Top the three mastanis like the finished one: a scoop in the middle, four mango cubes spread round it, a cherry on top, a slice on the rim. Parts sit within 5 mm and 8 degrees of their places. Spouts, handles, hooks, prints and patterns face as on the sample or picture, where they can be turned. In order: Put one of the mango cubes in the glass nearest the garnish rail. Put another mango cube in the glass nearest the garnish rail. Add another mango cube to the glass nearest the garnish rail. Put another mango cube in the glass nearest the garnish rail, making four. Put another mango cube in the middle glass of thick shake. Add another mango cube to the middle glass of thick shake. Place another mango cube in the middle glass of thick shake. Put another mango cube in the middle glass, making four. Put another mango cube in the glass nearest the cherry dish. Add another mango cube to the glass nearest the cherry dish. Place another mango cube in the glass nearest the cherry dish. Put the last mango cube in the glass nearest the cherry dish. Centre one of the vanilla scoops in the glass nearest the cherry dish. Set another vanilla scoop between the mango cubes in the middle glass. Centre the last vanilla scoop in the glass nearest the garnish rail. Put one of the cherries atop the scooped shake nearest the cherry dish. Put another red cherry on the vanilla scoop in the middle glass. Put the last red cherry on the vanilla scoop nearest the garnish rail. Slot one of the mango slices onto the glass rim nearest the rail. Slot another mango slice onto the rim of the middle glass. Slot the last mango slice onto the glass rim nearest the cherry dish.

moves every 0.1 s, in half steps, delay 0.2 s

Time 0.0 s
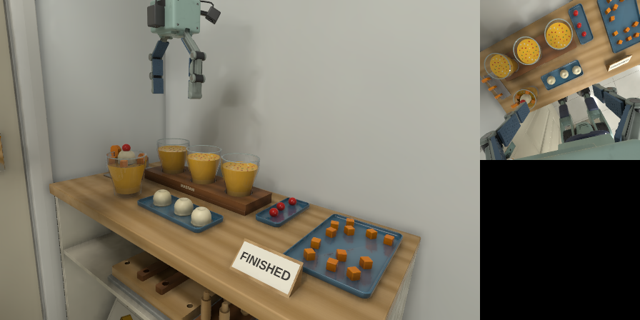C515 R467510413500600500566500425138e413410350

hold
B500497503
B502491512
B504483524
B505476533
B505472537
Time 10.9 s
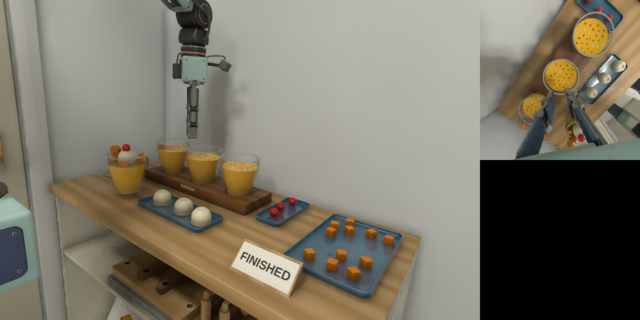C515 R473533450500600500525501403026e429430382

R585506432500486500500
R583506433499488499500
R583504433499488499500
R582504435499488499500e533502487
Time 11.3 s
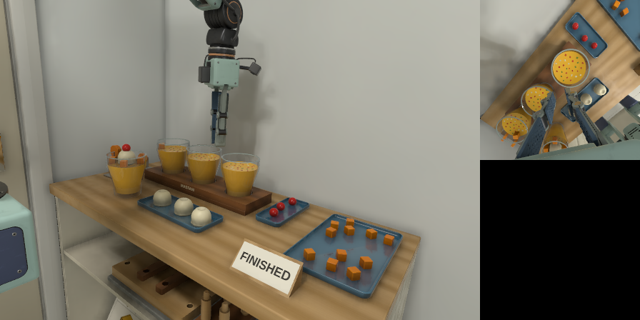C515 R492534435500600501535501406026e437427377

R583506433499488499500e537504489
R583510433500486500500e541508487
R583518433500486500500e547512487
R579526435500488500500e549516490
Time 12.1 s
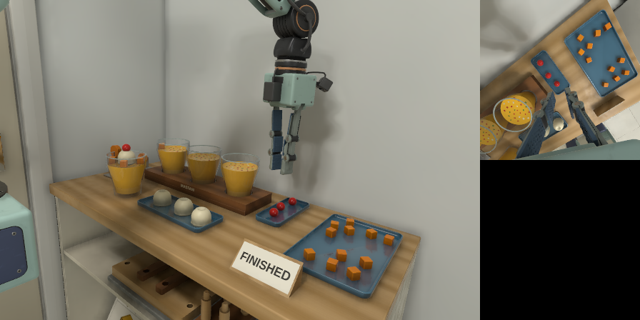C515 R527542406500600500552500415026e456431371

R571546443499488499500
R564540450500490497500
R548530460501492499500
R530520476500494500500
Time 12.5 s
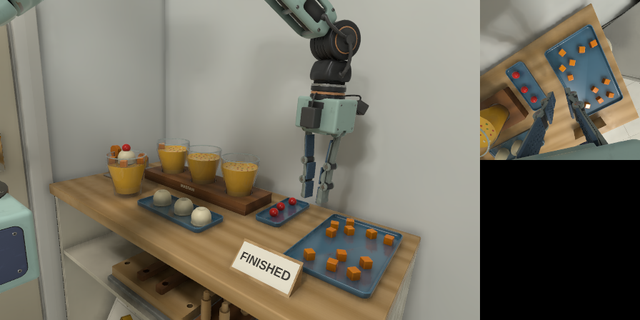C515 R543552394499600500561500420026e470438369

R514510489
hold
hold
R500498500
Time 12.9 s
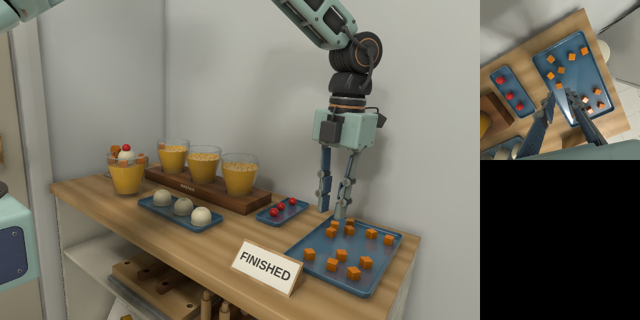C515 R549556389499600500563500423026e476443367

R500502500
R500514500
R500526500500502500500
R501534501501504499500
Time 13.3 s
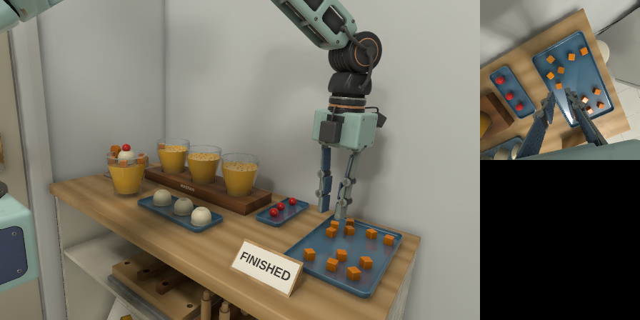C515 R549556389500600500563500423026e476443367

R501536501
R500530500
R499522501
R499514501
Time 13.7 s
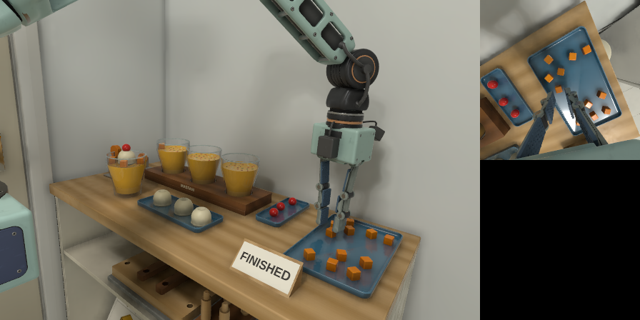C515 R549564389500600500562500421026e478446368

hold
hold
R500500500500500500487
hold
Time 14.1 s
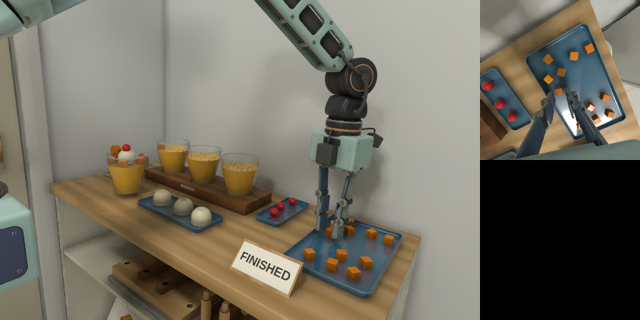C515 R549566389500600500562500421026e479447368

hold
hold
hold
hold
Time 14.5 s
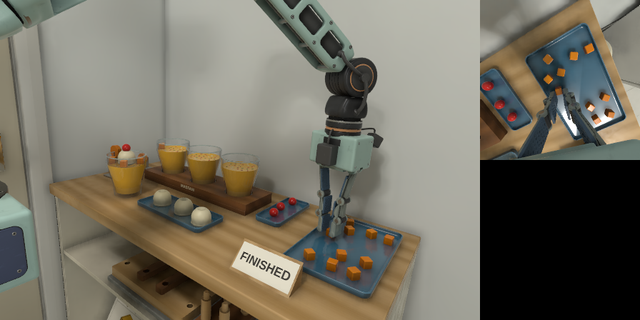C515 R549566389500600500562500421015e479447368

R500482500
R499464501
R489442509500498500500
R476428521499492501500
R459432538500486500500
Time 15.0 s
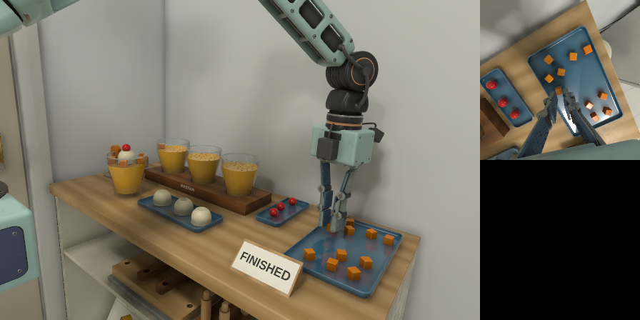C515 R549562389500600501562500421015e478445368

R441444554500480500500
R431450561499476501500
R431452564499478501500
R431456564500478500500
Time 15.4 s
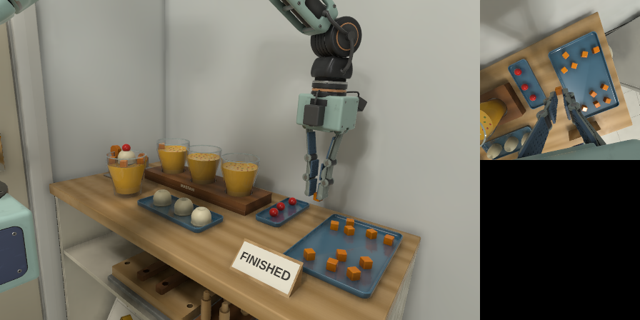C515 R540548397501600501569500428015e468436367

R428456567500476500500
R425464567499476501500e455482514
R425472569499476501500
R425484569500476500500
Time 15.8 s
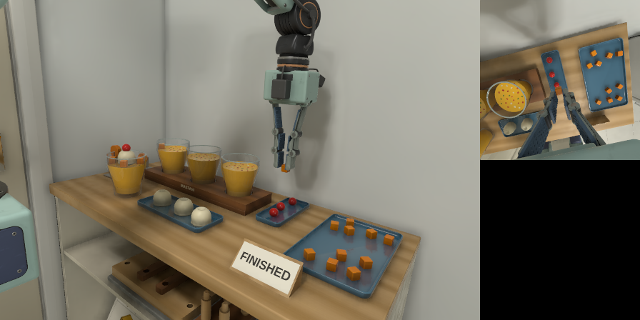C515 R525538411501600500581500441015e458430368

R424492571501476501500
R422498572501478501500
R422500572500478500500
R424500571500476500500
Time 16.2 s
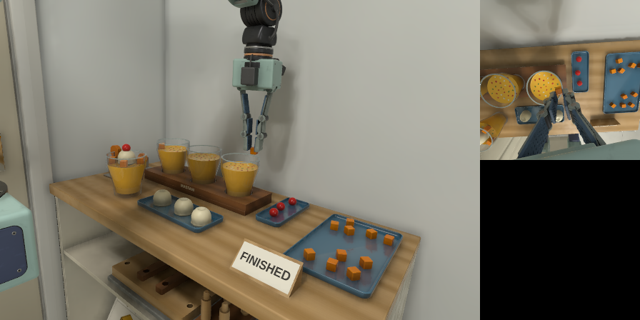C515 R508534426501600500590500457015e449428372

R422500569500476503500
R422502569500478503500
R422500572500478500500
R422500572501476499500
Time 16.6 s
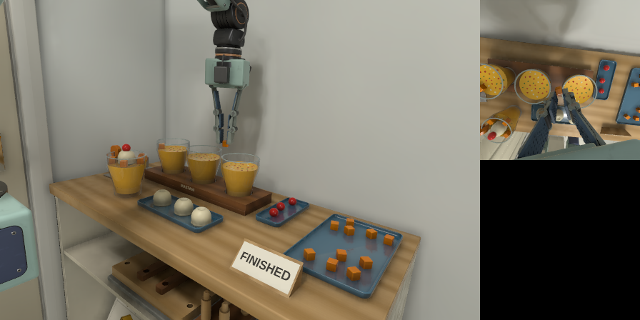C515 R491534442500600500596500474015e444429377

R421500571501476501500
R422500569501476501500
R424500571501478501500
R427502568500478500500
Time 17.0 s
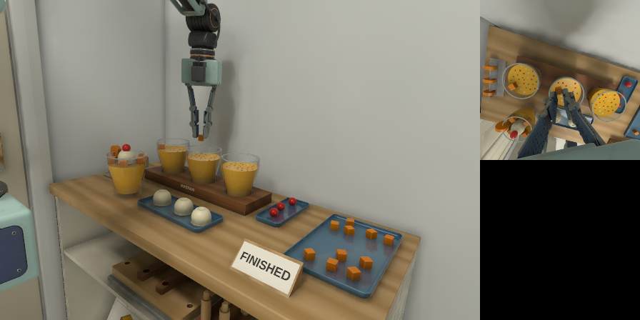C515 R474534458500600500600500491015e439433384

R434502561500480500500
R451500547503486500500
R468498530503490500500
R484500513
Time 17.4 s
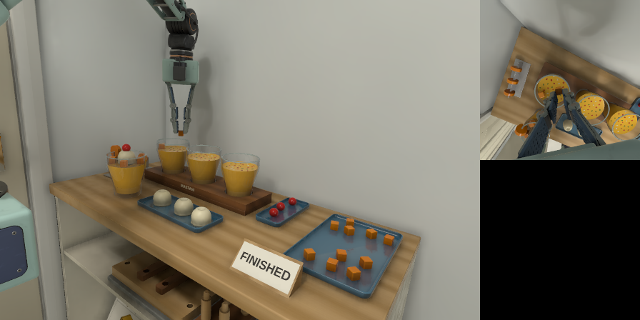C515 R458534472500600499600500508015e434440392

hold
hold
hold
R501514501
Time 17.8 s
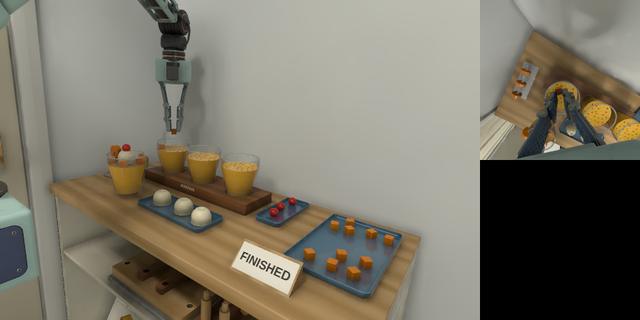C515 R454534476500600500599500512015e433442394

R501528501
R500534500
R500532500
R500526500500500500500
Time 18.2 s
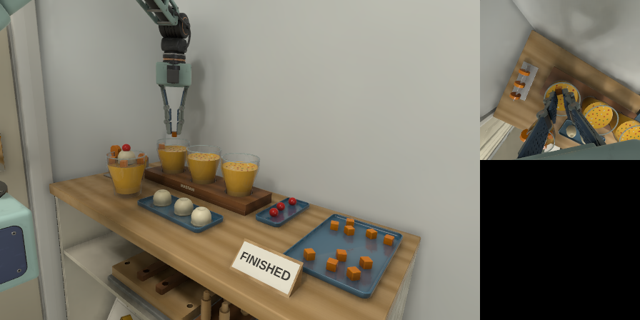C515 R454537477500600500599500512015e433442394

R500522500
R500514500
R500506500500500500505
hold
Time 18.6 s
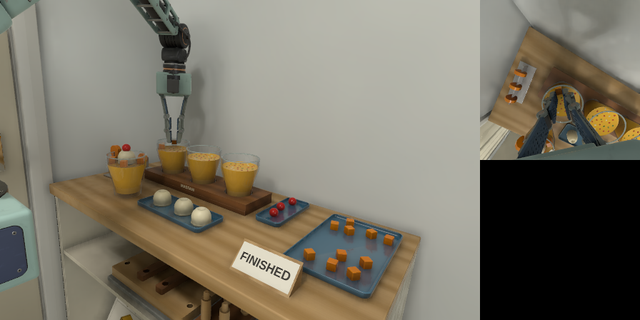C515 R454543477500600500599500512015e434444396

hold
hold
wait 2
R500482500
R501464499500500500506
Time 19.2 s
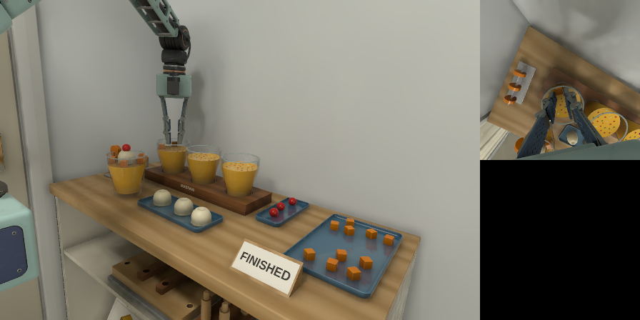C515 R454544477500600500599500512020e434445396

R506446492500504500500e491482486
R516442479500508500500
R532460456500516500500
R551488432500526500500
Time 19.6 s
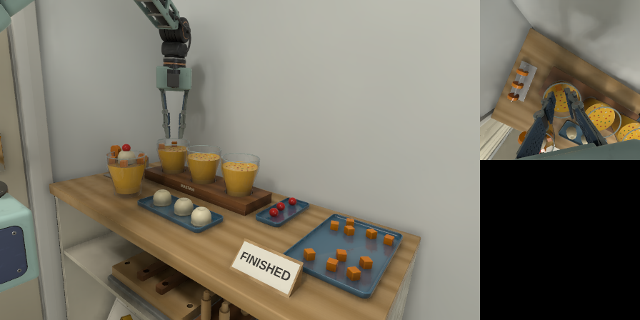C515 R455537476500600500599500511026e433442394

R562504418499532501500
R565506412499534501500
R565506412499534499500
R565506409499534499500
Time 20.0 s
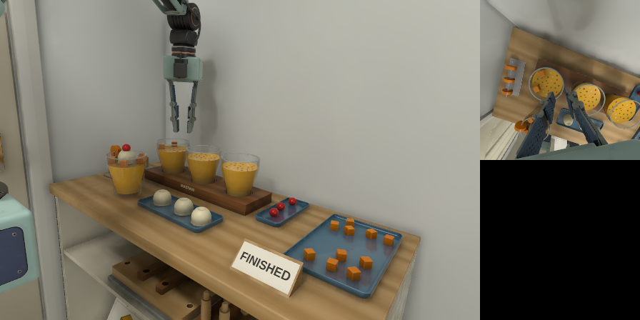C515 R464532462500600500600500493026e435433385

R565506409500534500500
R566506411499534501500
R565506412497534500500
R565506412499534499500
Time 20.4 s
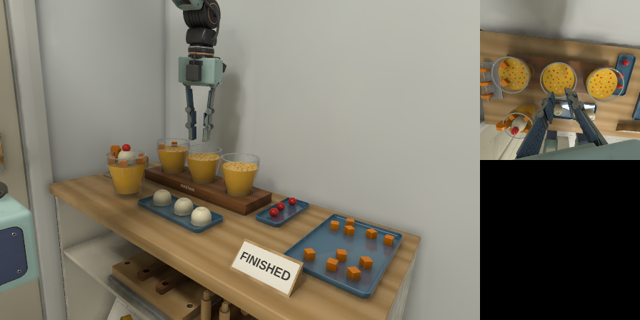C515 R479534443500600501595500468026e437426375

R564506411500534500500
R565508409499534501500
R565512412497534500500
R565516415499534499500
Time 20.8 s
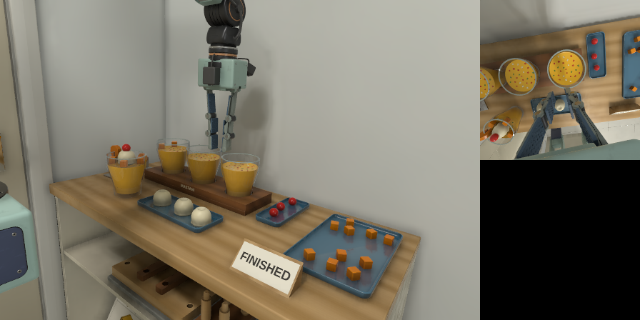C515 R493535423500600501583500444026e441422367

R562524415499534499500
R562532415499534499500e525508497
R562538418500534500500e531512503
R562540415500534500500
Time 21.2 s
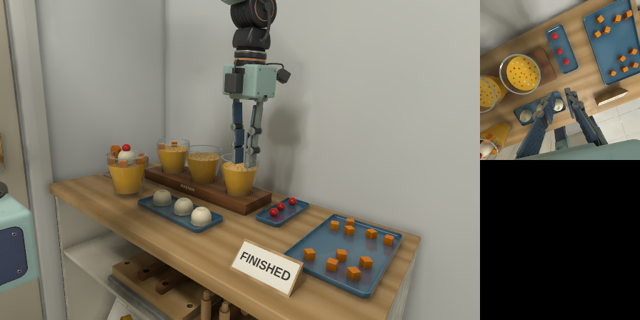C515 R507539404500600500566500424026e446421362

R562540415499534499500
R559540418499534499500
R558538422499532499500
R555536428499530499500
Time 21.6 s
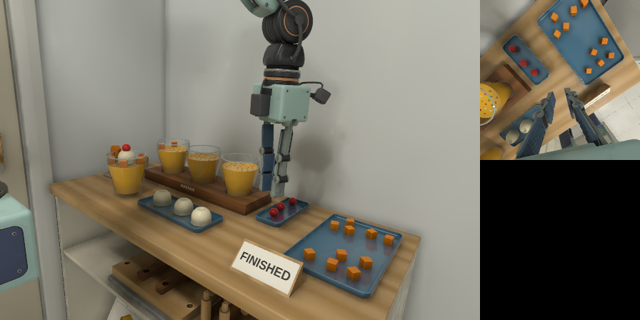C515 R520547385500600500544500410026e454425362

R541526445500522500500
R524516465500514500500
R511508483
hold
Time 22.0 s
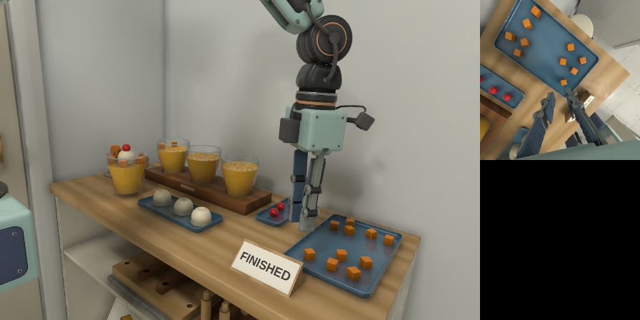C515 R531555370499600500524500403026e464430361

hold
hold
R500512500
R500528500
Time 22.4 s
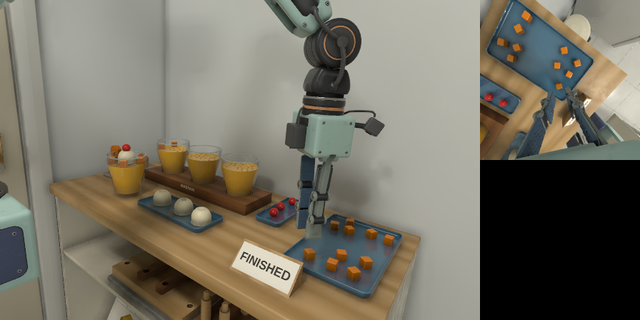C515 R533556368500600500521500402026e465430361

R500536500
R500536500
R500530500501500499500
R499522499
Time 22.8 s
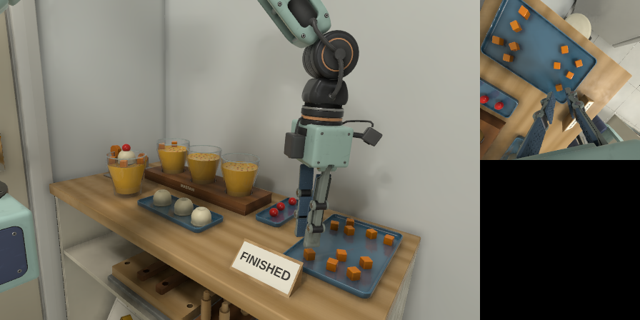C515 R533561368499600499521500402026e467433362

R500512500
R500506500
hold
hold
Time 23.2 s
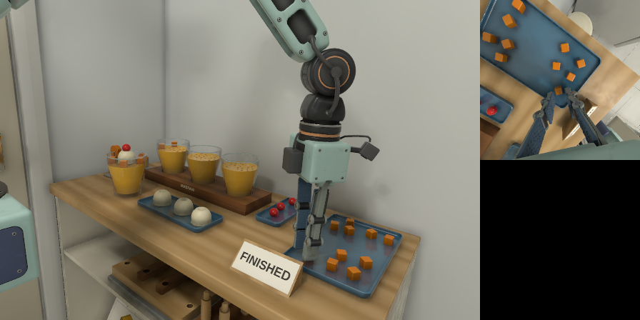C515 R533566368500600500521500402026e470435363

R500500500500500500487
hold
hold
hold
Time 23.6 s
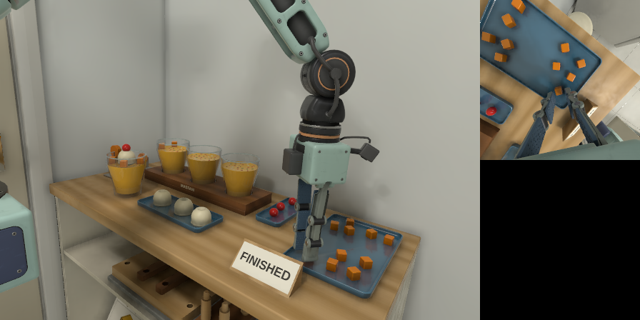C515 R533566368500600500521500402023e470435363

hold
hold
R500482500
R497460503
R487438516
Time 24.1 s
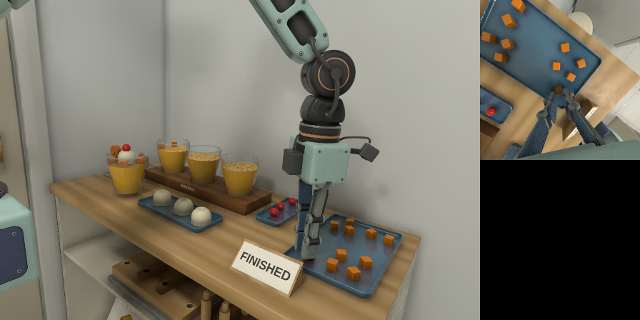C515 R533566368500600500521500402015e470435363

R476428533
R460436557500502500500
R448450575
R441458585499502501500
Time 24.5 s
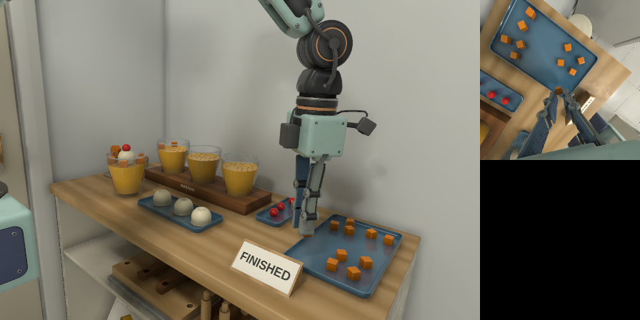C515 R530554372500600500521500402015e462429361

R442460584499502501500
R442460584500504500500
R441460585
R438464585
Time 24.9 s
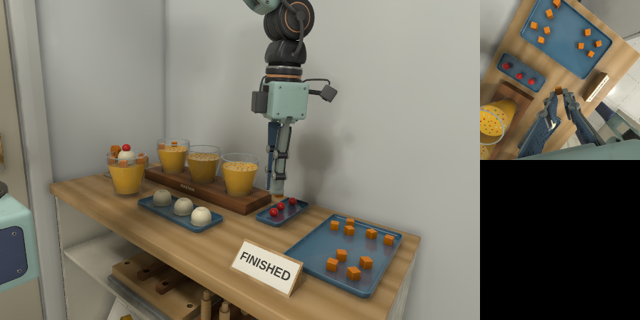C515 R518544389500600500520500402015e450424364

R439468586500502503500
R441478588e466504526
R439488589501502501500
R435494591
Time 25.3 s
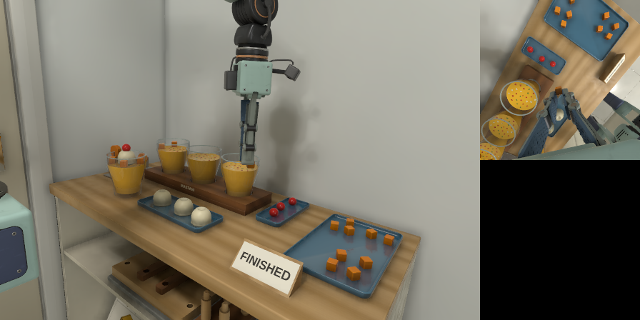C515 R505536408501600500518499402015e441422366

R435498591500502500500
R435502591500504500500
R436502592
R438500591
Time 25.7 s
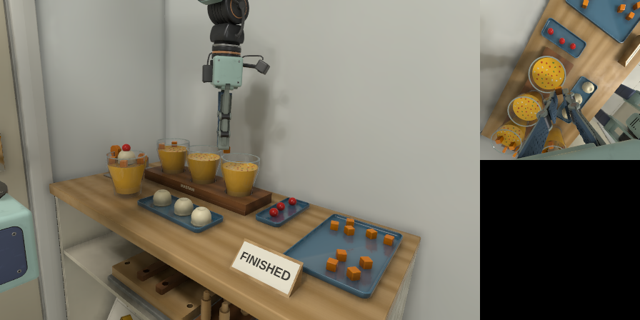C515 R491534427500600499516499401015e435424373

R435500591501502501500
R436500589
R438500588
R439500586501502501500
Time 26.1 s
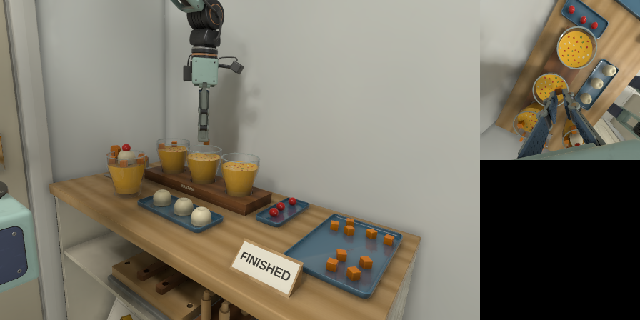C515 R477534448500600499514499401015e430430382

R445500581
R459502561501502499500
R473502538
R486500517
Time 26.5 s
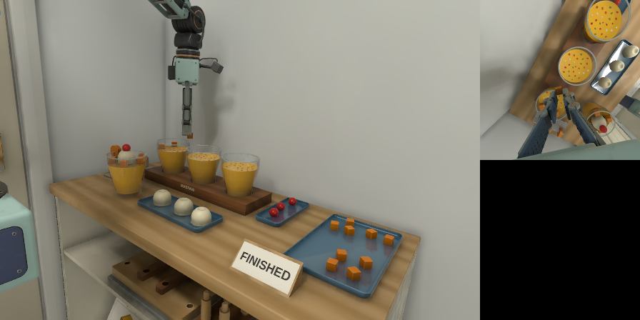C515 R464534466500600499513499401015e427438392

hold
R500498500501500501500
hold
R503502500
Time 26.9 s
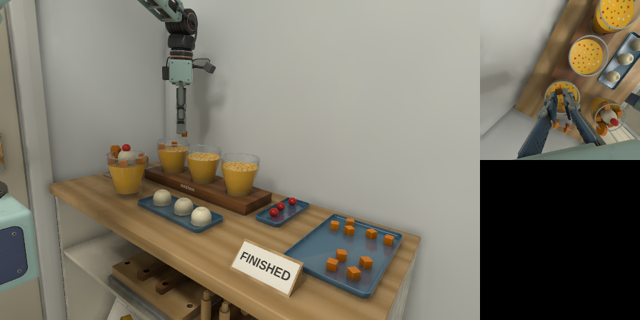C515 R460534472501600500512499401015e425441394

R503516500
R501528499
R501532499
R501530499
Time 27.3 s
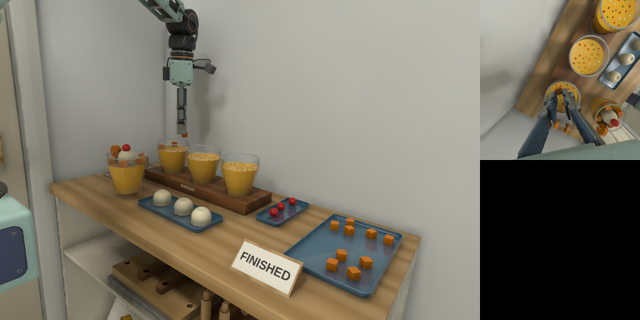C515 R461535472500600500512500401015e425441395

R500526500
R500522500
R500514500
R500506500500500500505
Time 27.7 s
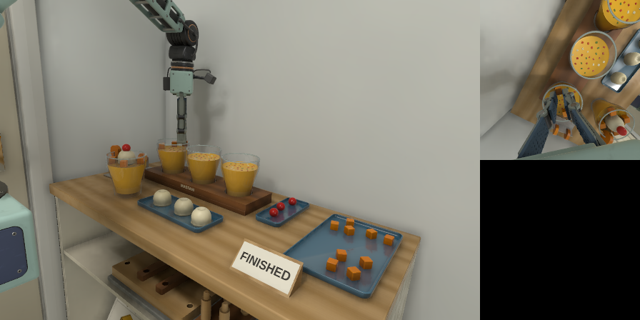C515 R461542471500600500512500401015e426443396

hold
hold
hold
hold
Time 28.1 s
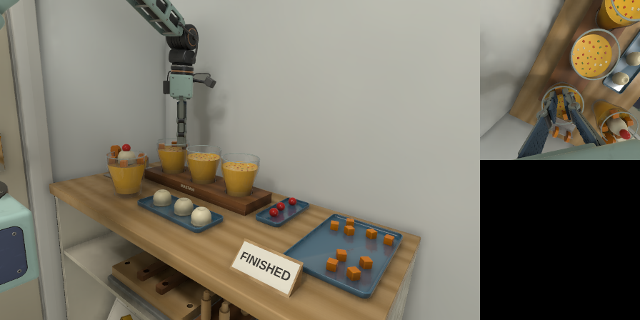C515 R461544471500600500512500401015e426444397

hold
hold
hold
R500482500
R501464499500500500506
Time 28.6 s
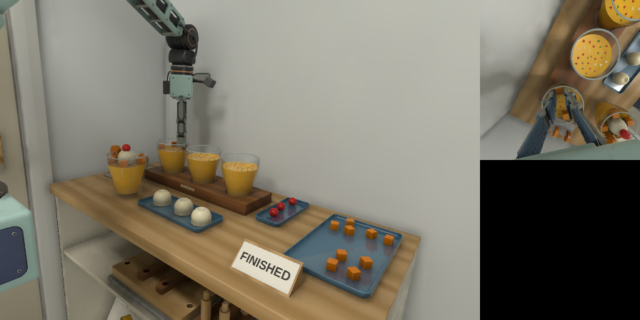C515 R461544472500600500512500401020e426444397

R507446493500498500500
R517442480500494500500
R538462459500484500500e508468472
R558488436500476500500
